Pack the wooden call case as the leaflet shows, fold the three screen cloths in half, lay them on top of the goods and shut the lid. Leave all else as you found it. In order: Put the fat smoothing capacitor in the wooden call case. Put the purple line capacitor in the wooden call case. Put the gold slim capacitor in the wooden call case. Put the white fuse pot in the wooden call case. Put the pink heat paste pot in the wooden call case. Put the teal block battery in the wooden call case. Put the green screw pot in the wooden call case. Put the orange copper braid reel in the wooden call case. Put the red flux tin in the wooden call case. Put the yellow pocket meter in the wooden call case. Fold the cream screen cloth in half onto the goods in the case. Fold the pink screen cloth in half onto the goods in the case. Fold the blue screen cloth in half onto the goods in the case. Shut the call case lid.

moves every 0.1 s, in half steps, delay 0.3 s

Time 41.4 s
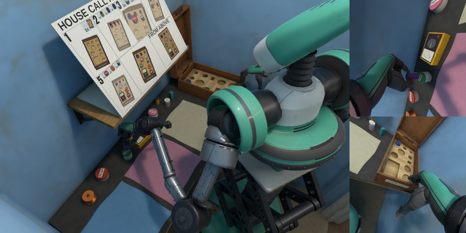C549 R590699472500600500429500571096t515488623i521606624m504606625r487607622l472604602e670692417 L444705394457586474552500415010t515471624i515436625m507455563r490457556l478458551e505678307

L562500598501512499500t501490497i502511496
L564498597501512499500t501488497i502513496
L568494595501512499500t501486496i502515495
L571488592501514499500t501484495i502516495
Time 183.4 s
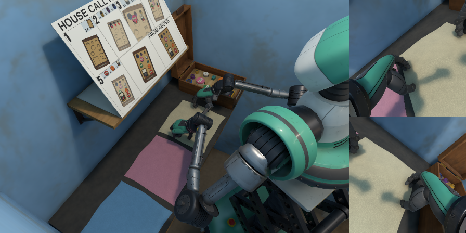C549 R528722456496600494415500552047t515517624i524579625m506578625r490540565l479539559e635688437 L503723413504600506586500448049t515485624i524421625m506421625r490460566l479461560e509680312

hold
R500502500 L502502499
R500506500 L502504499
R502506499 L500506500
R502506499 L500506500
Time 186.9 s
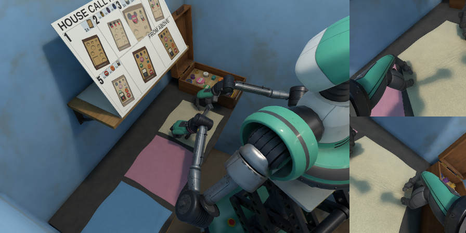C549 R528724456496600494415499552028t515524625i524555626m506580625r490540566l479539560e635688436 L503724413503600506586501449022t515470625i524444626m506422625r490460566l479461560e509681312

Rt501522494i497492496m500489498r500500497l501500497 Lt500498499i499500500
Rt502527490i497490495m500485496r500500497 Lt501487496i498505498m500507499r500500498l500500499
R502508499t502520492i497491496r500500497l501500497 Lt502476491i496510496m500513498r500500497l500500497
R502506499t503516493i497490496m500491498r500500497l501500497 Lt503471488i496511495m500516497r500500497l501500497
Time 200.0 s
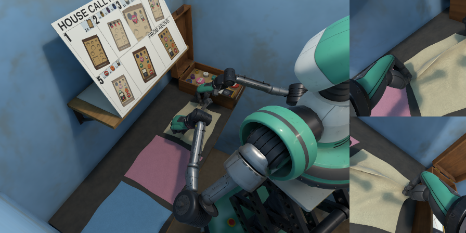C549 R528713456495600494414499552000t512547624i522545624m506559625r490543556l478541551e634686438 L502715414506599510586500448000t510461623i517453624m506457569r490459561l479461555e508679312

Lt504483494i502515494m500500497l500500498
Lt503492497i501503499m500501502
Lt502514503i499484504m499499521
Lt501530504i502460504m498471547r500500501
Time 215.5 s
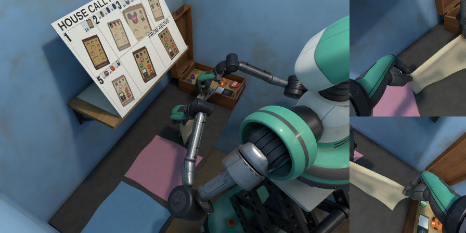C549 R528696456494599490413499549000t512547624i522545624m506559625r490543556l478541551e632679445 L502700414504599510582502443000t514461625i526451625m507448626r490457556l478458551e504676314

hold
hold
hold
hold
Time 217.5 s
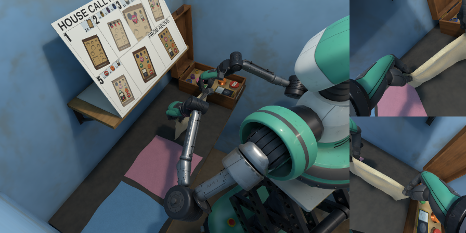C549 R530692453492599489416499555000t512547624i522545624m506559625r490543556l478541551e633680444 L498696416501600509573506432000t514461625i526451625m507448626r490457556l478458551e501672313

R509496471498510501500 L481496508500522507500i493514494
R507496471500510500500 L484496509501522509500
R507500471500510500500 L484498509501522509500
R504500471497510500500 L484500509501522509500
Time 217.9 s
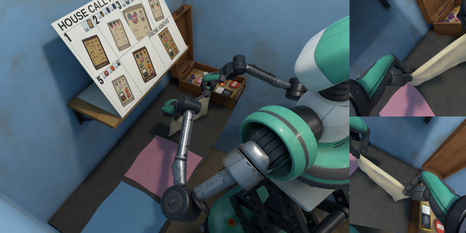C549 R532691448491599489420499560000t512547624i522545624m506559625r490543556l478541551e633682443 L494695417498600508563508423000t514461625i526451625m507448626r490457556l478458551e499668311

R503500469497510500500 L487500509501520509500
R503498469500510500500e495496503 L487500509501520509500
R501500467500510500500e498488514 L489500508501522509500
R500500468498510501500e494490509 L489500508501522509500
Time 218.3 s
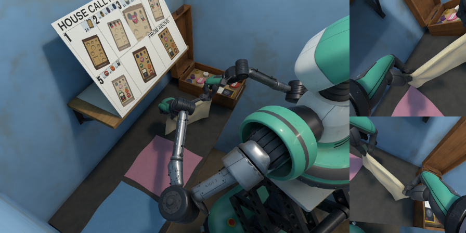C549 R534691441490599489426500567000t512547624i522545624m506559625r490543556l478541551e633684440 L490695419493599510547512413000t514461625i526451625m507448626r490457556l478458551e498665309

R499502467498510501500e491494504 L489500508502522510500
R497500465498510501500e487490506 L487500506504520509500
R497500465500510500500e484494502 L489502505504520509500
R496502466500510500500e481500491 L492502506504520509500
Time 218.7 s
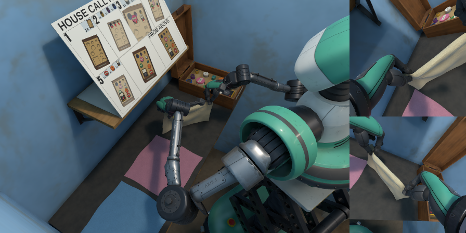C549 R534691435489599489431500572000t512547624i522545624m506559625r490543556l478541551e631683441 L487695421488599512532515407000t514461625i526452625m507448626r490457556l478458551e497662308

R494504467498510501500 L493504505502520510500
R494504467498508501500 L492502503503518508500
R496502473500506500500 L494502502503516508500
R495502479500506500500 L497502502503512505500
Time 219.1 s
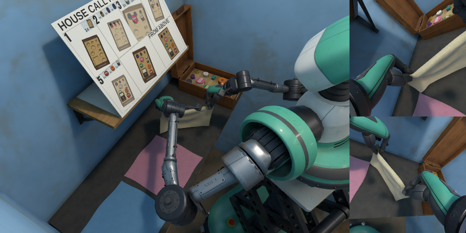C549 R534691428487599490436500577000t512547624i522545624m506559625r490543556l478541551e628682441 L485696423483597516517519403000t514461625i526452625m507448625r490457556l478458551e496659307

R495502486 L497504502502508503500
R498500490 L498502501501506502500
R498500494500502500500
R500500497
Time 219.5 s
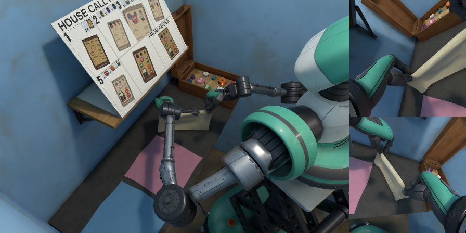C549 R532692422486599490440500580000t512547624i522545624m506559625r490543556l478541551e625683438 L483696423480596520505522402000t514461625i526452625m507448625r490457556l478458551e495656306

hold
hold
hold
L500500500501500502500
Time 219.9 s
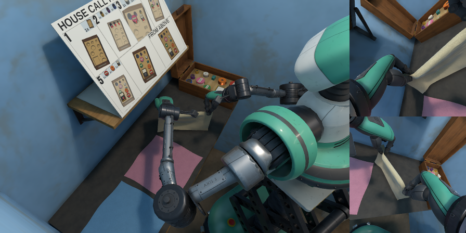C549 R532692421486598490442500581000t512547624i522545624m506559625r490543556l478541551e624683437 L483696424479596521502522403000t514461625i526452625m507448625r490457556l478458551e495656305

Le508520501
Le518542502
Le525556507
Le529558509
Le523542508
R500498500 L499498498
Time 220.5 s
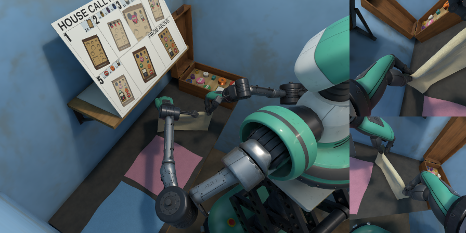C549 R532692421486598490442500581000t512547624i522545624m506559625r490543556l478541551e624683437 L483697424479595522502523403000t514461625i526452625m507448625r490457556l478458551e497660306

hold
hold
hold
hold
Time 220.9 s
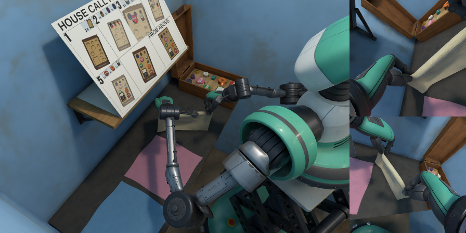C549 R532692421486598490442500581000t512547624i522545624m506559625r490543556l478541551e624683437 L483696424479595522502523403000t514461625i526452625m507448625r490457556l478458551e501668307

B501501494
B503504482
B506508466
B508512451
B510515439
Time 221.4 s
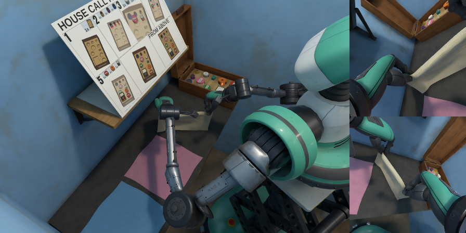C549 R532692421486598490442500581000t512547624i522545624m506559625r490543556l478541551e624683437 L483696424479595522502523403000t514461625i526452625m507448625r490457556l478458551e501668307

B512516431
B513517427
B513517426
B513516429
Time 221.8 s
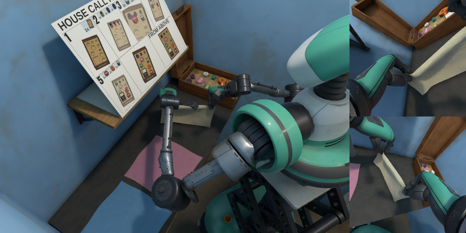C549 R536692431485598492453500588000t512547624i522545624m506559625r490543556l478541551e630683435 L488696440482595524489523403000t514461625i526452625m507448625r490457556l478458551e490668322

B512515435
B509513445
B507510458
L502498497500500500500 B504506473
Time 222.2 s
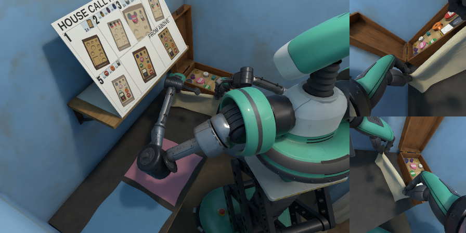C549 R544692444483598495470500595000t512547624i522545624m506559625r490543556l478541551e637683430 L498697463487595527471523407000t514461625i526452625m507448625r490457556l478458551e478668349

B502503488
hold
hold
hold
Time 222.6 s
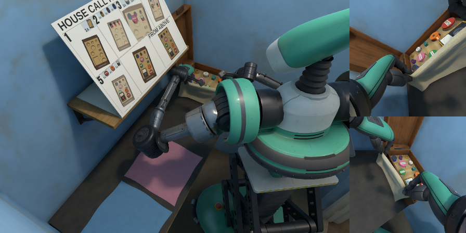C549 R552692454483598498485500599000t512547624i522545624m506559625r490543556l478541551e642683427 L510697479491595529457522412000t514460625i526452625m507448625r490457556l478458551e473668367

hold
hold
hold
hold
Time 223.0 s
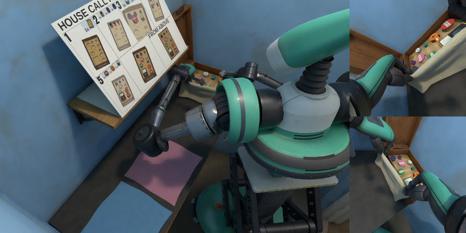C549 R553692454483598498486500599000t512547624i522545624m506559625r490543556l478541551e642683426 L511696479491595529457522413000t514461625i526452625m507448625r490457556l478458551e473668368

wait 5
R503500506 L503500506
R509502514 L509502514
R515504523 L514504521501500503500
R518506530 L517506529
R522508536 L520508535502498501500
R524510542 L523508539502498501500
